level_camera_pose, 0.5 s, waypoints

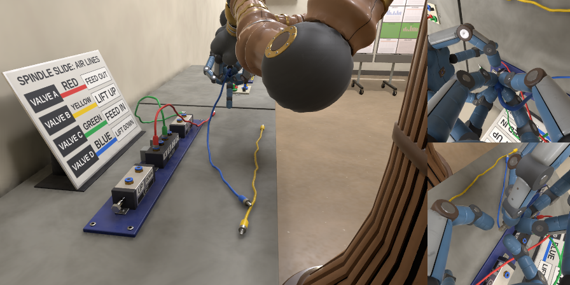R 49 216 1019, -4 65 -76, -100 -1 5, 27, tips 0 -23 163, 138 0 165, 0 23 163, -143 0 160. L 48 185 995, -7 76 64, 67 51 -53, 7, tips 0 14 178, 13 -2 178, -3 -13 177, -14 1 178. Base. Camera 414, 0 38 93, 100 0 0
R512554505496565424400499505027t500500500i500500500m500500500r500500500 L512546499493576564567551447007t500500500i500500500m500500500r500500500 B500500500

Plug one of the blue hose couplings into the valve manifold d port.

R513551520495564424400499505027i511500490r496500497 L512547499493576564567551447000t500477485i465502474m503534475r535499474
